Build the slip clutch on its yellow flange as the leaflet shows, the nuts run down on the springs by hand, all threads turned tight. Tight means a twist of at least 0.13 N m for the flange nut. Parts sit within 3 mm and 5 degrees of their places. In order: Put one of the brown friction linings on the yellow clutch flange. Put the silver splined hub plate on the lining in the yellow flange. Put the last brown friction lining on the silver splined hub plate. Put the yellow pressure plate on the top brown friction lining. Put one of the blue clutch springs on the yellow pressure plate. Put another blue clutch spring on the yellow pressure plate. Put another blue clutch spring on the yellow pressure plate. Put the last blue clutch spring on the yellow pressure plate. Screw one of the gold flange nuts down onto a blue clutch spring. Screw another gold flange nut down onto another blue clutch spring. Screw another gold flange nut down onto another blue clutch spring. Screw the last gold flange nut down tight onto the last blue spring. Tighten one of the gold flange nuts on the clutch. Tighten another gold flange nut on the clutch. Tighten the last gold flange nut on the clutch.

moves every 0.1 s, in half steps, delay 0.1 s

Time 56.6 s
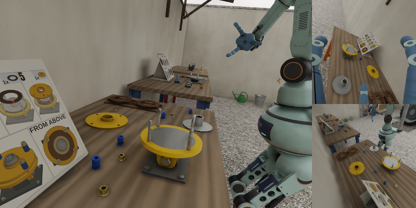C517 R599482481441508420420494559142t500418647i571541647m429541647e657413476

hold
B500501500
B502505498
B503511497
B505517495
B506521494
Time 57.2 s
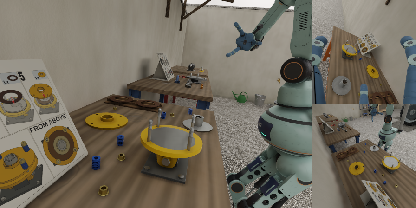C517 R598482479440508420420494559142t500418647i571541647m429541647e655413472

B508525492
B509529491
B510532491
B510534490
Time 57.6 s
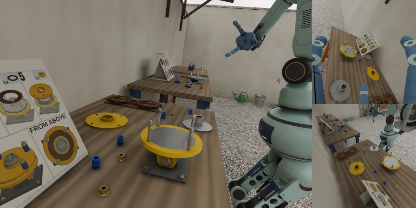C517 R593482469438508422421494561142t500418647i571541647m429541647e650413460

B511535489
B511535489
B511535490
B510534490
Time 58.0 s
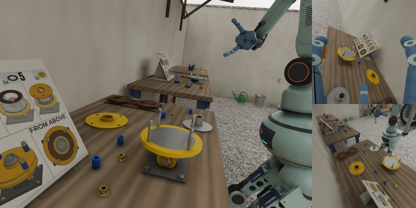C517 R586482457436508424423494564142t500418647i571541647m429541647e642413446

B510532490
B509530491
B508527492
B507523493
